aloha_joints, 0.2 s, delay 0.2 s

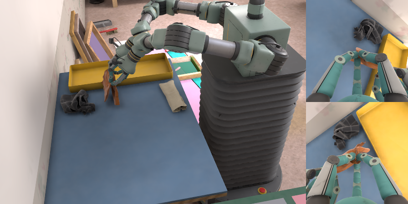R joints 95 36 -98 103 -152 84 21, 649 -167 144, 65 -1 -76, -65 -52 -56, 3, tips 0 -12 146, 4 3 147, -11 6 144. L joints 111 -3 -124 83 -128 67 51, 649 -61 144, 66 0 -75, 66 -48 58, 3, tips 0 13 146, 4 -2 147, -11 -5 146. Torso joints 310. Base. Camera 619 1151 961, -10 -78 -62, -98 16 -5
[1.933, -0.060, -2.160, 1.440, -2.232, 1.167, 0.893, 0.02, 0.000, 0.013, 0.146, 0.004, -0.002, 0.147, -0.011, -0.005, 0.146, 1.653, 0.626, -1.718, 1.803, -2.650, 1.459, 0.367, 0.02, 0.000, -0.012, 0.146, 0.004, 0.003, 0.147, -0.011, 0.006, 0.144, 0.310, 0.000, 0.000, 0.000]

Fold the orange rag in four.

[1.922, -0.068, -2.166, 1.406, -2.243, 1.157, 0.885, 0.06, 0.000, -0.003, 0.137, -0.019, 0.011, 0.129, 0.011, 0.006, 0.132, 1.642, 0.619, -1.713, 1.773, -2.664, 1.436, 0.366, 0.03, 0.000, 0.004, 0.137, -0.017, -0.010, 0.130, 0.005, -0.003, 0.133, 0.310, 0.000, 0.000, 0.000]
